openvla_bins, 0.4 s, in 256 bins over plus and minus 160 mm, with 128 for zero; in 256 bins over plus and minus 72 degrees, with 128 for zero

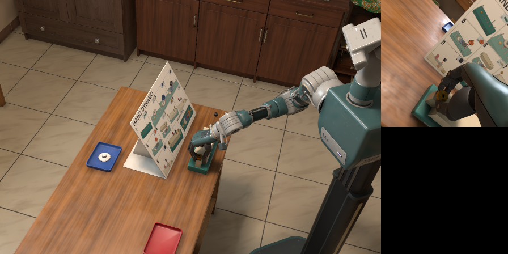R 37 117 1868, -6 70 71, -99 -15 7, 18, tips 16 30 124, 24 63 125, 6 63 125, -10 40 62, -21 40 56. Base. Camera 1481, 6 -71 -70

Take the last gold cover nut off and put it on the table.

128 128 127 132 78 77 8 128 128 128 128 128 128 128 128 128 128 129 125 127 128 126 128 128 128
